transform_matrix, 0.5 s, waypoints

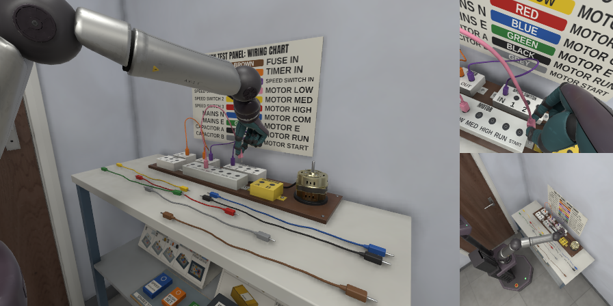R 665 -161 134, 1 36 -93, 100 -2 0, 2, tips 15 35 124, 17 57 126, 6 46 63, -10 43 55, -22 42 51. Base. Camera 107 -543 302, 77 59 -25, 60 -80 0
matrix: 0.015 1.000 0.009 0.665 0.934 -0.017 0.358 -0.161 0.358 0.003 -0.934 0.134; gripper: 0.002; thumb: 0.015 0.035 0.124; index: 0.017 0.057 0.126; middle: 0.006 0.046 0.063; ring: -0.010 0.043 0.055; little: -0.022 0.042 0.051
base: 0.000 0.000 0.000

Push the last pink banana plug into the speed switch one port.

matrix: -0.007 1.000 0.015 0.752 0.789 -0.003 0.615 -0.107 0.615 0.016 -0.788 0.105; gripper: 0.000; thumb: 0.017 0.047 0.120; index: 0.018 0.045 0.121; middle: 0.006 0.045 0.063; ring: -0.011 0.044 0.055; little: -0.022 0.042 0.050
